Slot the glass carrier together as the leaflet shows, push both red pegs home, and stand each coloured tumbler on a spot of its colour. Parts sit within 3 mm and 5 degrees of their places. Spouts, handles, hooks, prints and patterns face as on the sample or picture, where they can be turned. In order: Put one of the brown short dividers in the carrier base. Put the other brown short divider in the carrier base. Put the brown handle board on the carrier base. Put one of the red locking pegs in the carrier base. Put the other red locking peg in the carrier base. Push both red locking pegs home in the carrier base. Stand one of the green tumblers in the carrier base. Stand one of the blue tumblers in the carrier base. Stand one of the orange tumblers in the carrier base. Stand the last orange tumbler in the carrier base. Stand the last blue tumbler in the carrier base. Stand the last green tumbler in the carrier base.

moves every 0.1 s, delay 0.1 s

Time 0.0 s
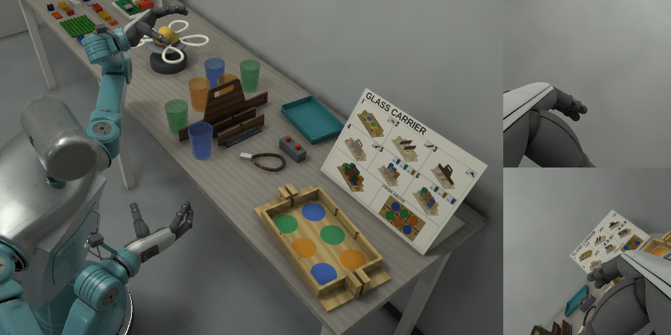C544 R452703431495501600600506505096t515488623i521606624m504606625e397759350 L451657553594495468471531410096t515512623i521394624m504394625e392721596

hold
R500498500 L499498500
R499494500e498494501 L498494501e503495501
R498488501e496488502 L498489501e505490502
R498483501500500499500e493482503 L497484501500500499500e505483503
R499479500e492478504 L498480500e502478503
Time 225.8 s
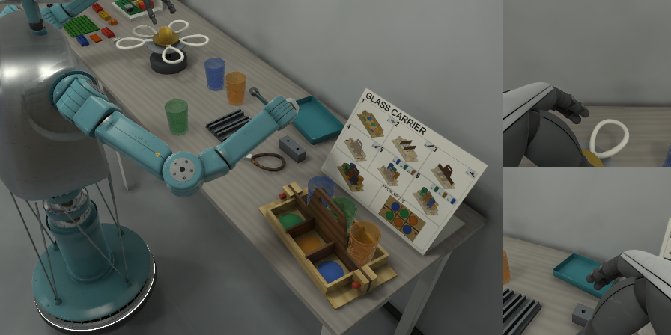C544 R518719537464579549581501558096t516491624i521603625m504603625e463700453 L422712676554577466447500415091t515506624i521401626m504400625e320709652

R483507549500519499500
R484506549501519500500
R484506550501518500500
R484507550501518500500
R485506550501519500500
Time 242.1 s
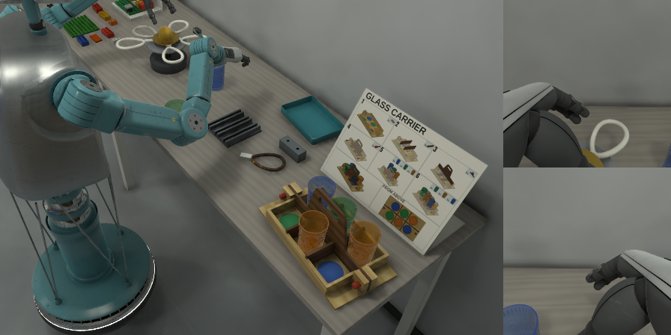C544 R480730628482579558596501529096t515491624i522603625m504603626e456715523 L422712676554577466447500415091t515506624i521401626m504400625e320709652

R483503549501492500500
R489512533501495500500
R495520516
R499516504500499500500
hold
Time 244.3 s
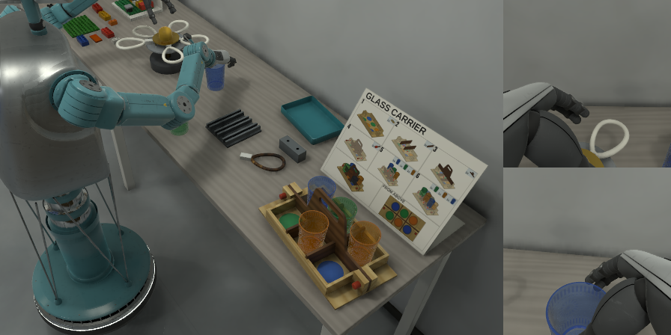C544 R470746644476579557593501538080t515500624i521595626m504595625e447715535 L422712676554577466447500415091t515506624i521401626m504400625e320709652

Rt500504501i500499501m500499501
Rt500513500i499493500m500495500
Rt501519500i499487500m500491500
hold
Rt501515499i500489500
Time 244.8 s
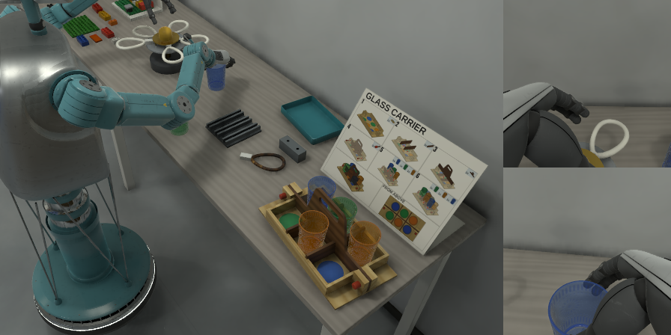C544 R470746644476579557593501538070t515506625i521591626m504591625e447715535 L422712676554577466447500415091t515506624i521401626m504400625e320709652

hold
hold
Rt500514500i500491501
Rt500513500i500492501m500496500
R500498500t500510500i500494500
R500489500t501511500i499493500
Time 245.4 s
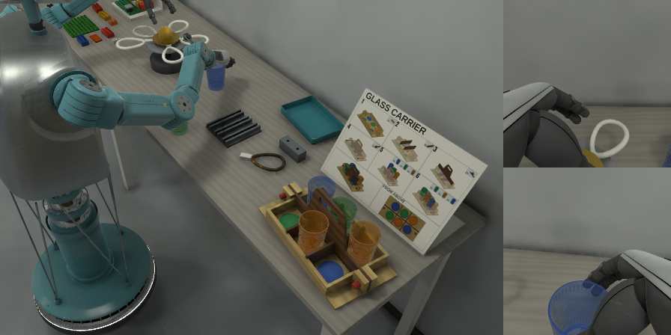C544 R470746644476579556593501538070t515505625i521591626m504590625e447715535 L422712676554577466447500415091t515506624i521401626m504400625e320709652

R500478500t501513500i499492500
R500468500
R500465499t501512500
R500469500
R500478500
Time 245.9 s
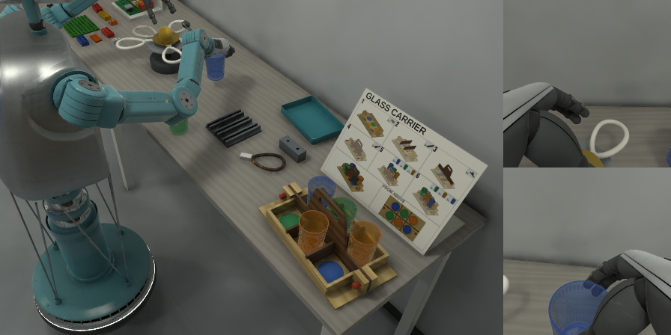C544 R470731644476579557593501538070t515505625i521591626m504590625e450711536 L422712676554577466447500415091t515506624i521401626m504400625e320709652

R500487500t501511500i500493501
hold
R500499500i500493500
Rt501513500i500492500
Rt501514500i500491500
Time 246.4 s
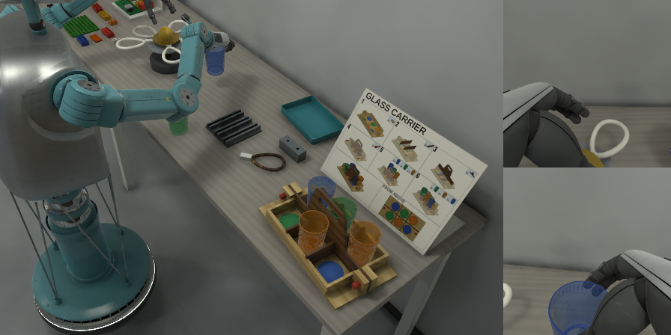C544 R470728644476579557593501538070t515505625i521591626m504590625e450709536 L422712676554577466447500415091t515506624i521401626m504400625e320709652

B499498500
Rt501513500 B498493500
Rt501512500i500492501 B495487500
B492480500
Ri500493500 B489473500
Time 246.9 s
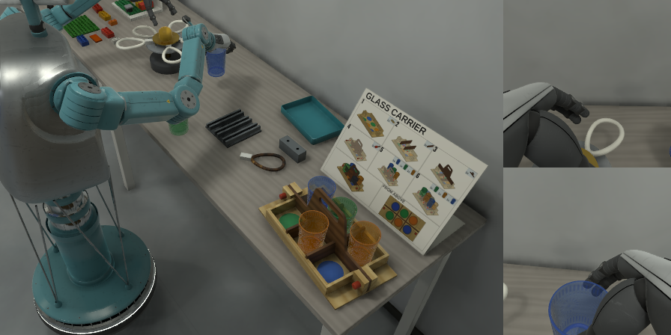C544 R471728639476579556593501538070t515505625i521591626m504590625e452709531 L423712670554577466447500415091t515506624i521401626m504400625e321709646

Rt502513500i500491500 B487466499
Rt502515499m500495499 B485461499
B483455499
Rt501513500 B481450500
Rt501511500i499493500m501496500 B479446500
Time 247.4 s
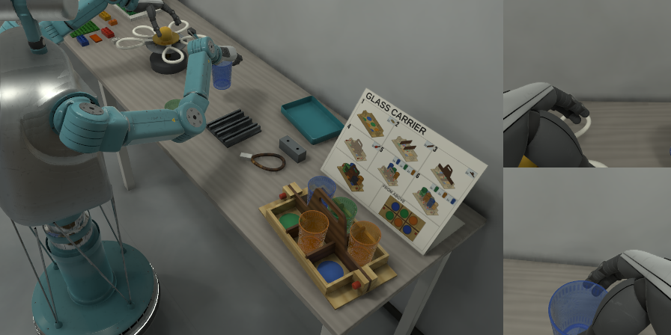C544 R478728615477579557593501538070t515506624i521590626m504590625e459709507 L431712647554577466446500416091t515506624i521401626m504400625e329709623

Rt501509500i500494500m501497500 B477443499
Rt501509500i500495500 B476440499
Rt501508500 B476437499
Rt501507500i500496500m500498500 B475436499
B474435499
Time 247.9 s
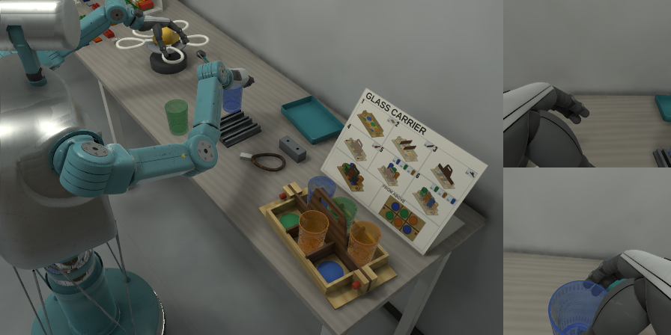C544 R489728580477579557593501537071t515505624i521591625m504590625e469709472 L441712612554577466446500416091t515506624i521401626m504400625e339709588

B474434499
Rt501506501 B475435499
B475436499
Rt501506500i500497501 B476438500
Rt501509500i499495501m500497500 B477441500
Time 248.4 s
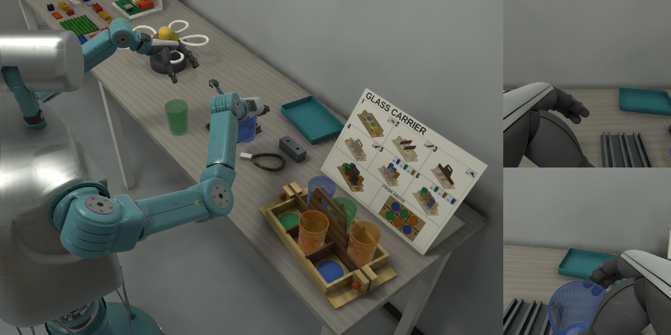C544 R500728542477579557593501537071t515505625i521591625m504591625e479710435 L452712574554577465446500416091t515506624i521401626m504400625e350709552

Rt501515500i499491501m500495500 B479445499
Rt501515499i499490500 B480448499
Rt501515499i500490500 B482453499
Rm500494499 B483458500
Rt501513500i500491501m500495500 B486464500
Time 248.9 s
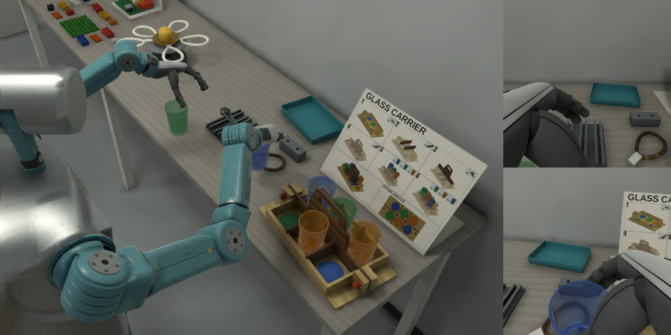C544 R508728513477579557593501537070t515506624i521590626m504590625e487710406 L461712546554577465446500416091t515506624i521401626m504400625e359709523

Rt501511500i500493500m500496499 B488470500
Rt501509500i500494500m501497500 B491476499
Rt501508500i500495500 B493483499
B496490500
Rt501507500i500496500m500498500
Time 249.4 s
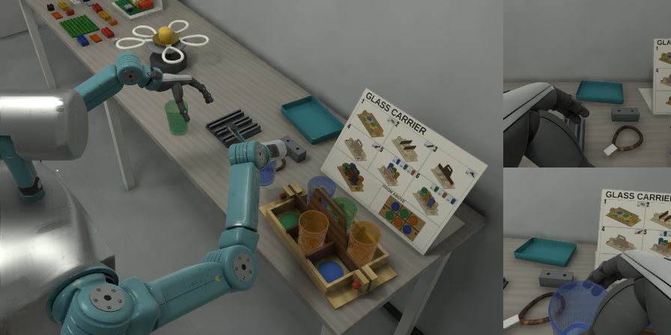C544 R512728501477579557593501537071t515505624i521590625m504590625e491710394 L464712533554577465446500416091t515506624i521401626m504400625e362709511

hold
hold
Rt501506501i500496501
Ri500497501
hold
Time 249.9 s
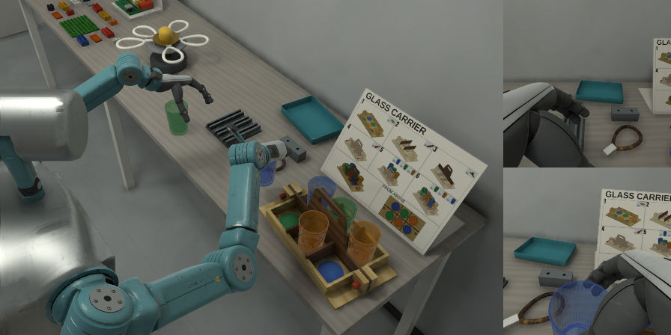C544 R512728501477579557593501537071t515505625i521591626m504590625e491709394 L464712533554577465446500416091t515506624i521401626m504400625e362709511

Rt501510500i500494500m500497500
Rt501516499i499490500m500495499
Rt501517499i499489500m500494499
hold
Rt501515500i500490501
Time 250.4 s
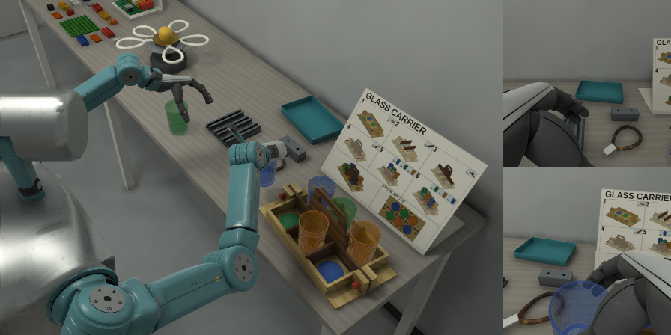C544 R512728501477579557593501537070t515506625i521590626m504590625e491709394 L464712533554577465446500416091t515506624i521401626m504400625e362709511

R503492495500501500500t501513500i500492500m501495500
R507480488500504500500t501512500m501496500
R512469480500507500500i500493500
R516462474500508500500t501512500
R519462468500509500500t501511500m500496500
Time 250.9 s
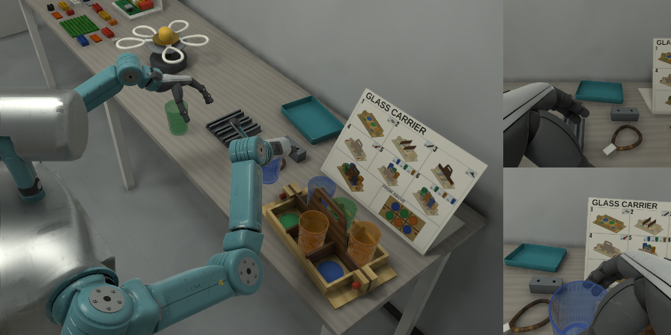C544 R516717493482579559596500529070t515505625i521590625m504590625e495708390 L464712533554577465446500416091t515506624i521401626m504400625e362709511

R520466464500509500500
R522475459500509500500t501510500e518497477
R523485455500509500500i499494501e518502471
R523494452500509500500e515507467
R520499450500509500500e512510464
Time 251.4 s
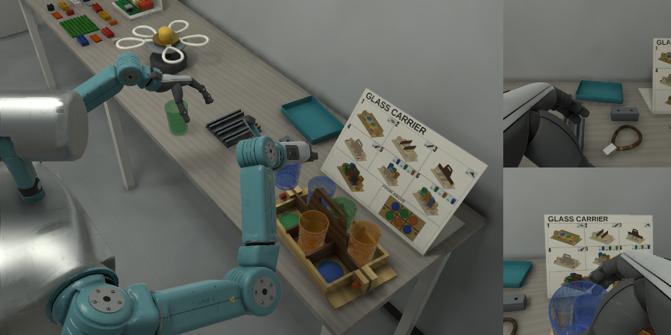C544 R528706472492579561599500513070t515505625i521591626m504590625e503708377 L464712533554577465446500416091t515506624i521401626m504400625e362709511

R516500448500509500500t501512500i500492500e510510462
R514501447499509500500t501514500i500490500m500495500
R516504449499509500500t501515500
R521509453500509500500
R529516461500509500500t501514499i500492500
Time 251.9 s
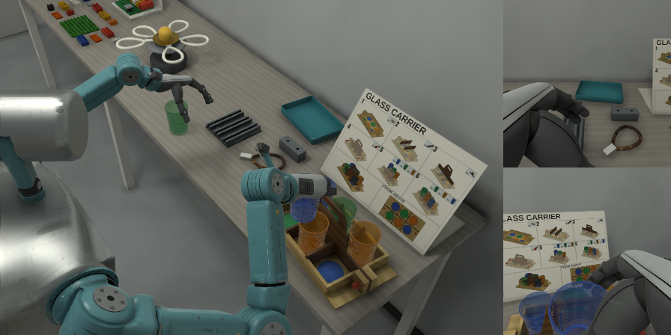C544 R537707445503579562600500496070t515505625i521590626m504590625e506714357 L464712533554577465446500416091t515506624i521401626m504400625e362709511

R536522472500510500500
R536529482499509501500t501513500e498506481
R531535489499507500500t501511500i499493500e496507485
R521535493500504500500t500509500i499494500m501497499
R509531497t500508500i500496500
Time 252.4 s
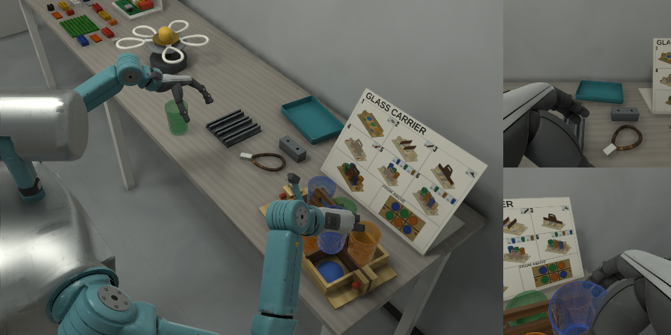C544 R553723435510579561599500483070t515505624i521590625m504590625e504718347 L464712533554577465446500416091t515506624i521401626m504400625e362709511

R502520499m501498500
R499509500t501507500
Rt501506500
Ri499496501m500497500
hold
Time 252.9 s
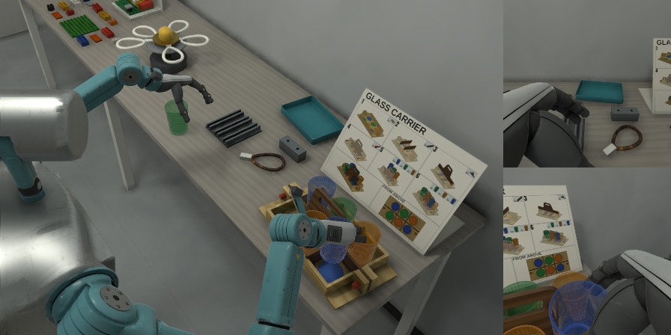C544 R554729435510579561598500483071t514505624i521591625m504591625e503720346 L464712533554577465446500416091t515506624i521401626m504400625e362709511

hold
Rt502509500i500495500
Rt502511500i500493500m500496499
R500498501t502512500
Rt501511500
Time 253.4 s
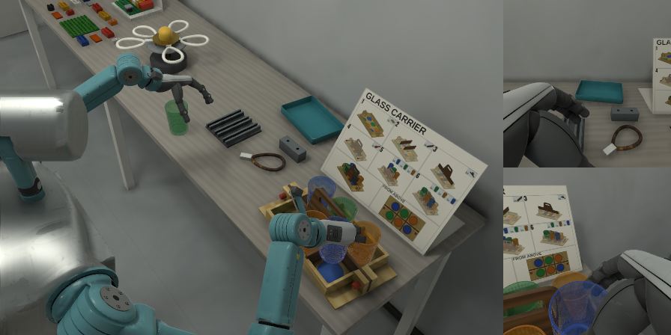C544 R554728435510579561598500483070t515505624i521590626m504590625e503720346 L464712533554577465446500416091t515506624i521401626m504400625e362709511

R500499500t501509500i500494500
Rt501508500i500495500m501497500
Ri500496500
R500501498t501506500i500497500m500498500
R502507494
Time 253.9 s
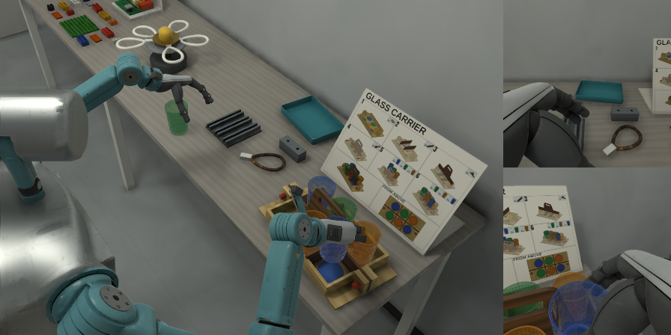C544 R554729435510579561598500483071t515505624i521590625m504590625e503720346 L464712533554577465446500416091t515506624i521401626m504400625e362709511

R503513490t501505500m500498500
R502520492i500497500
R501524496i500498500
R500526499t501505500m500499500
R500524500
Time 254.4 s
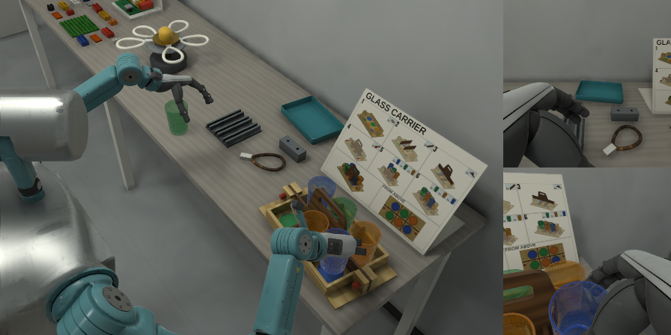C544 R555739432510579561598500483071t515504624i521591625m504590625e499724342 L464712533554577465446500416091t515506624i521401626m504400625e362709511

R499517500t500504500
R499511500t500503501e499501498
Ri500498501
hold
Rt500507500i499496500m501498500
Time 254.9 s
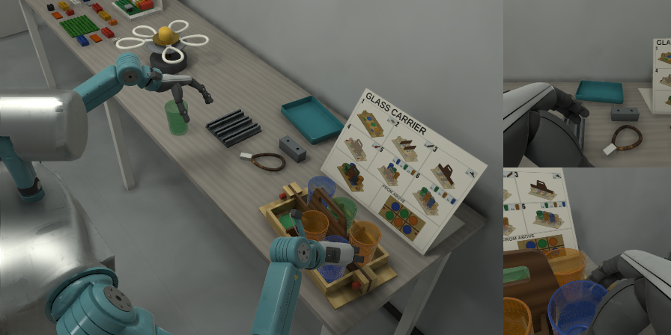C544 R554744432510579561598500483071t516505625i521591625m504590625e498725341 L464712533554577465446500416091t515506624i521401626m504400625e362709511

Rt500512500i499493500m501496500
Rt500516499i499490500m500495500
R500502500t500507500i500496500m500498500
Rt500499500i500501500m500501500
Rt500498500i500502500
Rt500497500i500502500m500502500
Rt500497500i500502500m500503500
Rt500496500i500503500m500504500
R500499500t499493500i500506500m500507500
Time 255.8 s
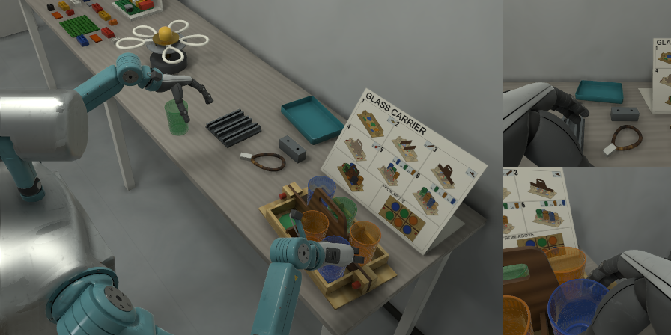C544 R554745432510579561598500483078t516501624i522594625m504594625e498725341 L464712533554577465446500416091t515506624i521401626m504400625e362709511

Rt499493500
hold
hold
R500499500
R500497500
R500494500
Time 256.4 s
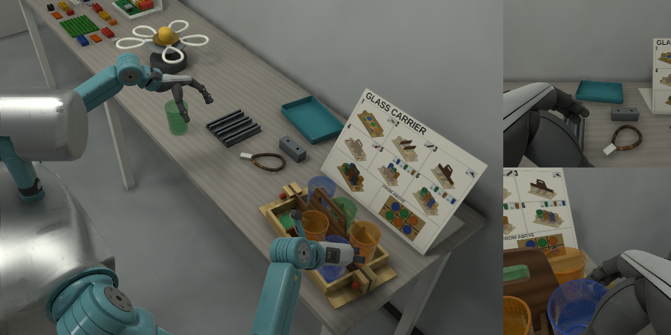C544 R554744432510579561598500483090t515494624i522599625m504599625e498725341 L464712533554577465446500416091t515506624i521401626m504400625e362709511

R500492500
R501494500
hold
hold
hold
hold
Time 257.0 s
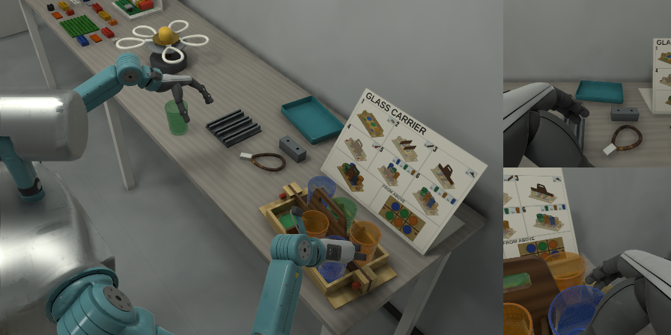C544 R555742432510579561598500483090t515494624i522599625m504599625e499724341 L464712533554577465446500416091t515506624i521401626m504400625e362709511

hold
R499501500
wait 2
R500498500 L499501502i500498500m500499500
R500487500 L493505513500499500500t500503499i500496499m500497500
R500475498500501499500 L485510527500497501500
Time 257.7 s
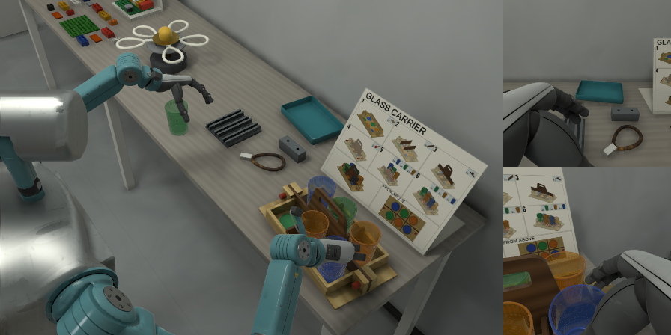C544 R555740432510579561598500483090t515494624i522599625m504599625e499724342 L463713535554577465446500416093t515507624i521399626m504399625e361709511

R499469492500505499500 L478514539500496501500t500502500
R499469485501510500500 L475516545501495501500i500499500
R499474478501514500500 L474517548501495501500
R498479474501516500500e503496496 L474517548501495501500
R498482474501517499500e502496496 L474518548501494501500
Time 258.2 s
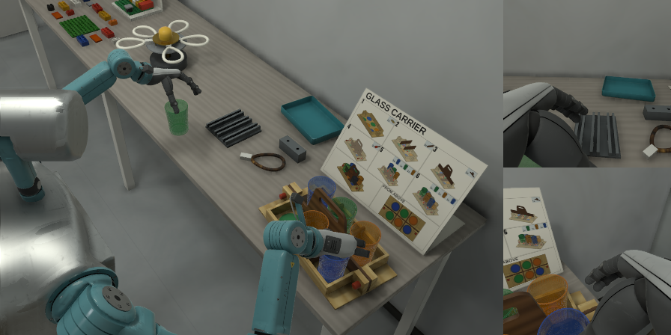C544 R554726423522578559594500465090t515494624i522599625m504599625e501721341 L451721559555578470453500412096t515509624i521397625m504398625e357708511

R498483475501517499500 L474518548501494501500
R498486480501513500500 L475518548500495501500
R499491485501509500500 L477520544501495501500
R500495492500505500500 L484524529501496501500
L492526514
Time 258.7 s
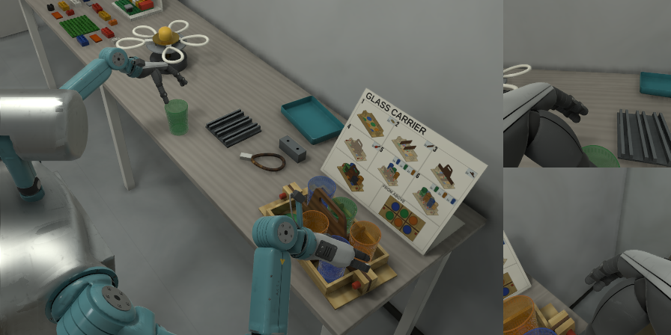C544 R554720414535577554584500446090t515494624i522599625m504599625e502721340 L440732581557579475460500408096t515509624i521397625m504397625e362706512

L498517505
R500501500500500500500
R500500500
hold
hold
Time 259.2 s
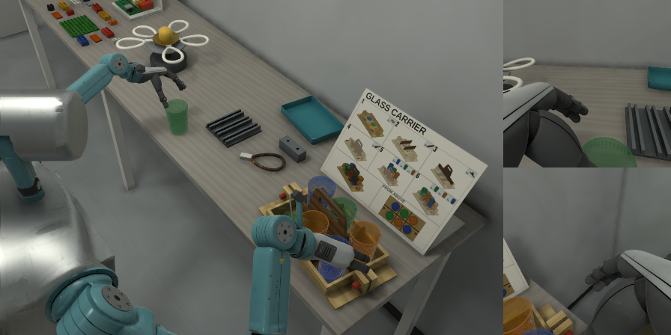C544 R554719414535577554584500446090t515494624i522599625m504599625e502721340 L439736583557579476461500408096t515509624i521397625m504397625e363707512

hold
L497504493
L495509488
R500500500 L498515489
L503517495
L506519497
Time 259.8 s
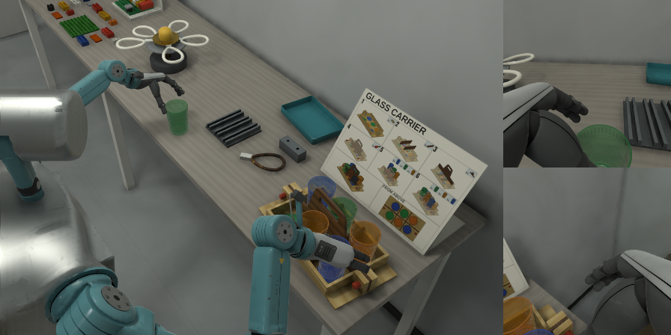C544 R554719414535577554584500446090t515494624i522599625m504599625e502721340 L438741579557579476461500408096t515509624i521397625m504397625e359711510

L505517498
L503510498
L501503500
hold
L500500500
hold
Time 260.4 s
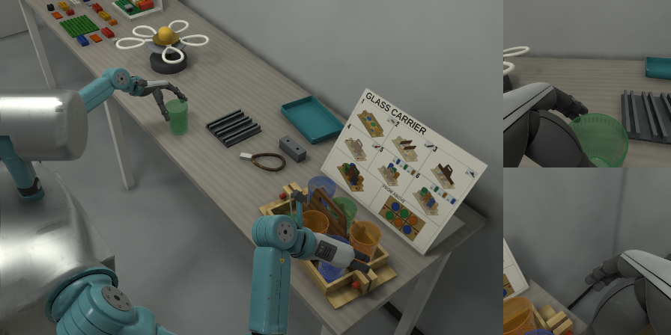C544 R554719414535577554584500446090t515494624i522599625m504599625e502721340 L440746578557579476461500408096t515509624i521397625m504397625e361712509

Lt500494500i500506500m500506500
Lt500489500i500512500m500512500
Lt500488500i500512500m500512500
Lt500498500i500501500m500501500
Lt500493500i500504500m500503500
Lt501486500i500509500m500506500
Lt501482500i500512500m500508500
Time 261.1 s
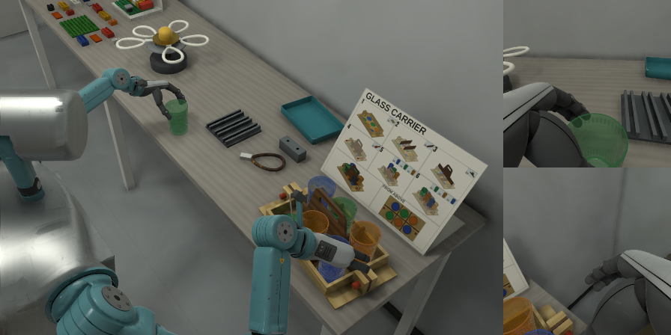C544 R554719414535577554584500446090t515494624i522599625m504599625e502721340 L440746578557579476461500408073t515496625i521409626m504409625e361712509

hold
Li499511500
Lt500487500i499510501
hold
Lt500488500i500509500
Lt501487500
Lt501484500i500510500m500505500
hold
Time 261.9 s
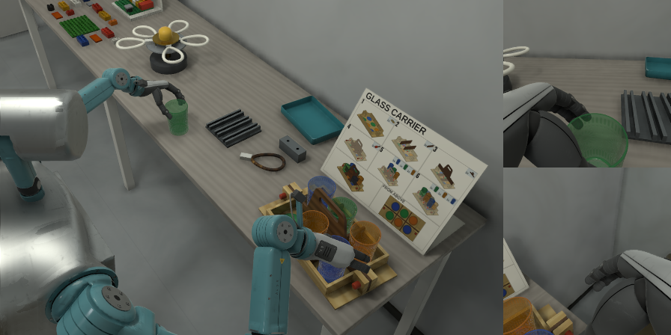C544 R554719414535577554584500446090t515494624i522599625m504599625e502721340 L440746578557579476461500408070t515495625i521410625m504411625e361712509

L500492500t500486499
L501477499
L508469491
L520473477t502487500i499508500m501504499
L530483466t502490500i500507500
L535488461t502492500i500506500m500503499
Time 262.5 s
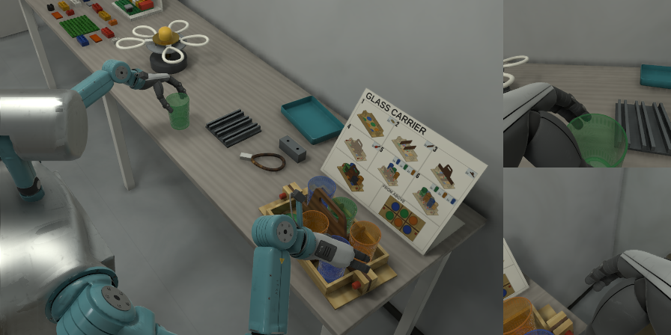C544 R554719414535577554584500446090t515494624i522599625m504599625e502721340 L445735572556579476461500408070t514496624i521410625m504411625e359711509

L537491458t501493500i500505500m500502500
L538492457t501494500i500504500
L538492458500499499500i500503500m500501500
L537493459t501495500e520508497
L537492459i500503500e524508497
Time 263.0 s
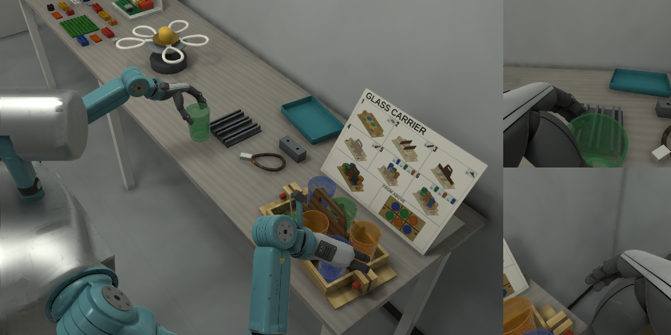C544 R554719414535577554584500446090t515494624i522599625m504599625e502721340 L464731550557579477462500407071t515496624i521410625m504411625e366716507

L537492458t501496501e528508496
L537493458
L537492458i500502500
L537492458t502493500i499504500
L537492458t502488500i499507501m500503500
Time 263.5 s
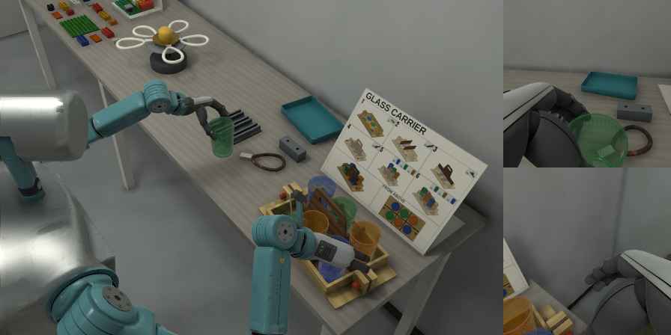C544 R554719414535577554584500446090t515494624i522599625m504599625e502721341 L483727528557579477462500407072t515497625i521410625m504411625e382720503

L537493458t502485500i500509501m500504500
L537492458t501487500
L537492459500499500500t501489500i500508500e539497484
L537492459e539494483
L537493458e539494481
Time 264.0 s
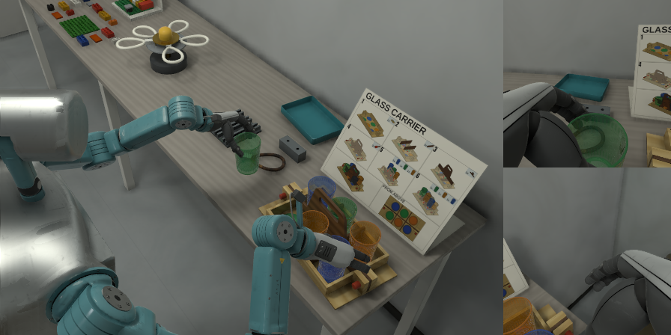C544 R554719414535577554584500446090t515494624i522599625m504599625e502721340 L503724506557579478463500407070t515496624i521410626m504411625e403720494

L537493458t500489500i500507500e538493478
L537493458t500490500m501503500e538490475
L537492458t500491500i500506500e536487474
L535496460t501491500e533488473
L532504464t501492500e527489474
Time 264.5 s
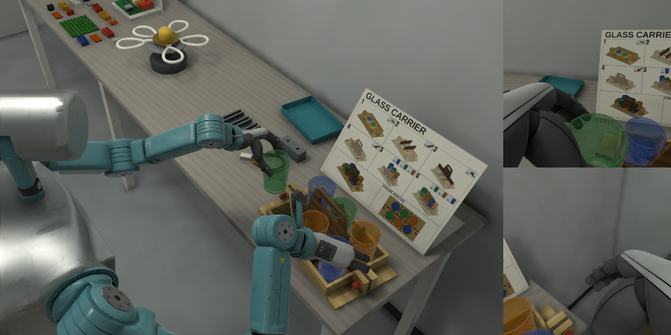C544 R554719414535577554584500446090t515494624i522599625m504599625e502721341 L522720483557579478463500407071t514496624i521410625m504411625e422715481

L524514473i500505500e516492484
L511522486m500502500e504499495
L502521497t501492501e497504501
L499511501t501493501i499504501
hold
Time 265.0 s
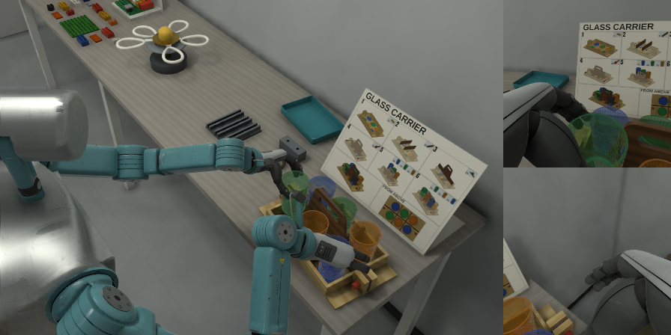C544 R554719414535577554584500446090t515494624i522599625m504599625e502721340 L530728474557579478463500407071t514496624i521410625m504411625e425714477

Lt502491500i500506500
L500500500500499500500t502486499i500509500m500504499
Lt502482499i500511500m500506499
Lt501483499
L499500500t501488500i500508500m500504500
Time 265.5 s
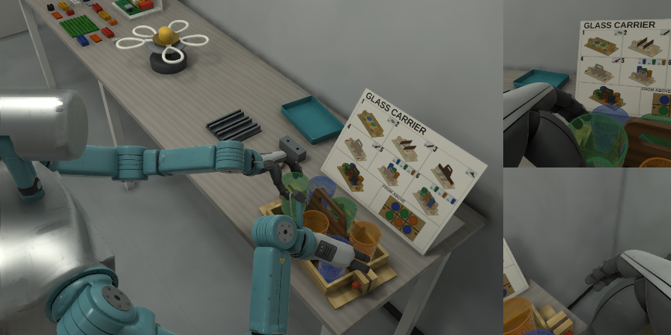C544 R554719414535577554584500446090t515494624i522599625m504599625e502721340 L530729474557579478464500407070t515495624i521410625m504411625e425714477

L499508500t501490500i500507500m500503500
L500516501t501492500i500506500
L500522501t501493501i500505501m501502500
L500523500t501494501
L499523499t501494500i500504500
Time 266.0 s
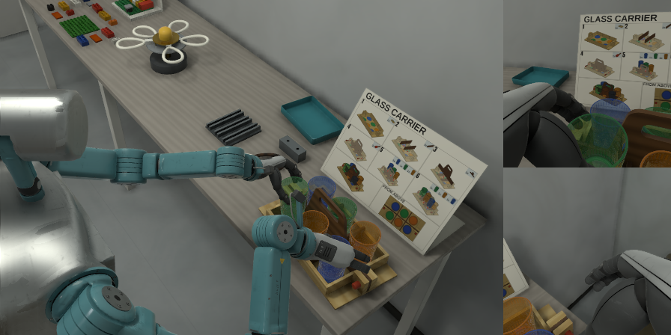C544 R554719414535577554584500446090t515494624i522599625m504599625e502721340 L530736474557579478464500407071t515496625i521410626m504411625e423717475

L499521500t501489500i499507500m500503500
L500516500t501484500i499510500m500505500
L500509500t501483499i499511500
L500504500t501485500i500510500
Lt501486500i500509500
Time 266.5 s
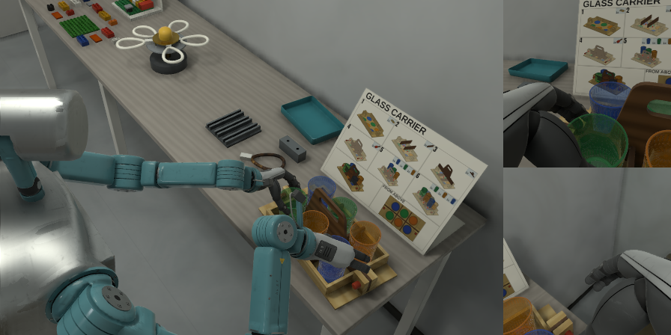C544 R554719414535577554584500446090t515494624i522599625m504599625e502721340 L530744474558579478464501407070t515495624i521410625m504411625e422720474

Lt500488500i500508500m500504499
Lt500490500i499507500
Lm500503500
L499502500t500495500i500503500m500501500
Lt500499500i501500500m500500501
Lt500501500i500499500m500499500
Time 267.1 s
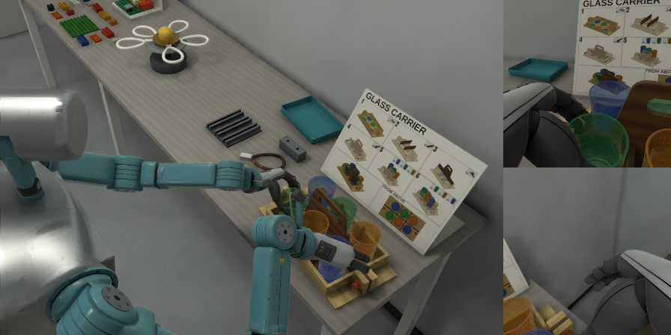C544 R554719414535577554584500446090t515494624i522599625m504599625e502721340 L530744474558579478464501407071t517496624i522409625m504410625e422720474

L500501500t499502500i500499500m500499500
Lt499502500i499498500m500498500
Lt499503500i500497500m500497500
Lt500508500i500492500m500491500
Lt500507500i500494500
Lt500504500
